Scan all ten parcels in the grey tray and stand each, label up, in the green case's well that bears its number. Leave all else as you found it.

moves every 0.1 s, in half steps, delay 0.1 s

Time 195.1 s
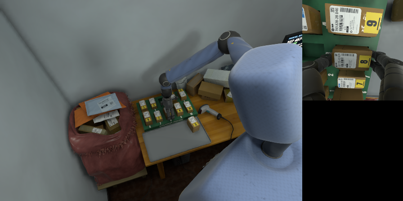C550 R496804470500600499529499404095t500437676i515555678m485555678e584652467

Rt500499500i500501500m500501500
Rt500498500i500502500m500502500
Rt500497500i500503500m500503500
Rt500496500i500505500m500505500
Rt500497500i500506500m500506500
Rt500501500
Rm500502500
hold
R500492496t500501500
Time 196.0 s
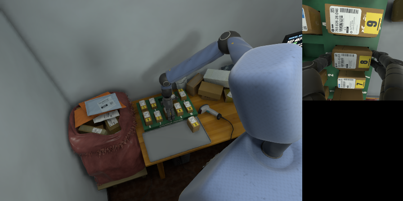C550 R496804470500600500529500404104t500435676i515562678m485562678e584652467

R500480496
R501460496
R505430493t500501500
R513408488500498500500
R538408472500496500500e553442507
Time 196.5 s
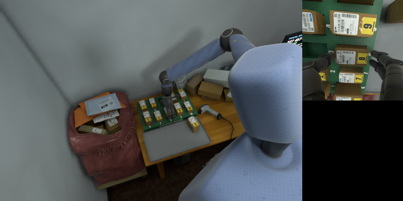C550 R497793469500600500529500404103t500436676i515562678m485562678e589644468

R565430456500494500500e566448506
R590468442501492498500
R604500434499492497500
R609522430499492497500
R609528432498490499500e588518492
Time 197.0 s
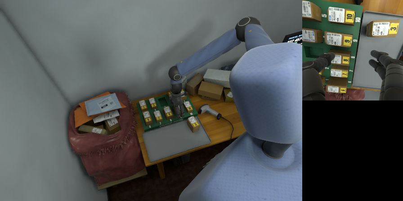C550 R517783456500600501535501406103t500436676i515562678m485562678e610638468

R601528435498490499500e587524490
R587522443498492499500e593542486
R563516457e571542486
R534506477501498498500
R512500490
